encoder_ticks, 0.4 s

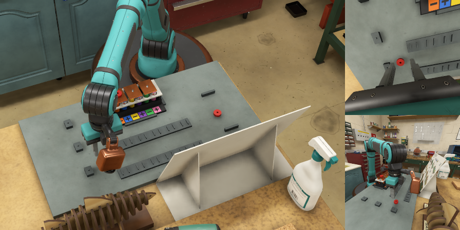R joints 26 23 73 0 85 -37, 801 -365 79, 0 0 -100, -19 98 0, 40. Base. Camera 1774 -478 1411, -61 20 -77, 26 96 5
2347,2305,2873,2047,3010,1624,40,0,0,2048

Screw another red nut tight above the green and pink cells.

2347,2324,2857,2049,3006,1605,40,0,0,2048
